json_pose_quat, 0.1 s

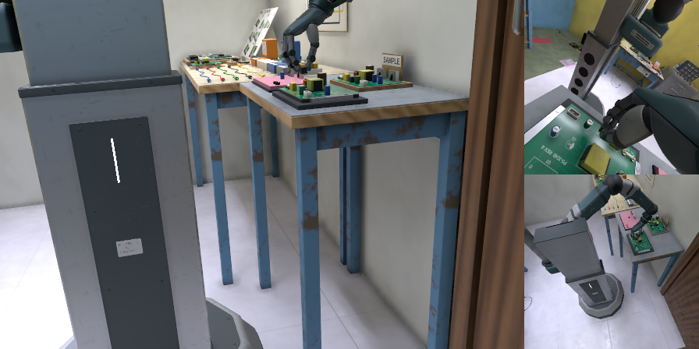R 101 -447 888, -13 0 -99, 3 100 0, 10, tips 15 35 124, 23 60 125, 7 59 125. Base. Camera -998 -73 993, 93 -22 -31, -24 -97 -6
{"arm": {"position": [0.101, -0.447, 0.888], "rotation": [0.064, -0.014, -0.998, -0.001], "gripper": 0.010, "thumb": [0.015, 0.035, 0.124], "index": [0.023, 0.060, 0.125], "middle": [0.007, 0.059, 0.125]}, "base": [0.000, 0.000, 0.000]}

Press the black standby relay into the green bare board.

{"arm": {"position": [0.103, -0.444, 0.886], "rotation": [0.066, -0.012, -0.998, -0.001], "gripper": 0.000, "thumb": [0.017, 0.052, 0.118], "index": [0.022, 0.051, 0.122], "middle": [0.006, 0.050, 0.121]}}
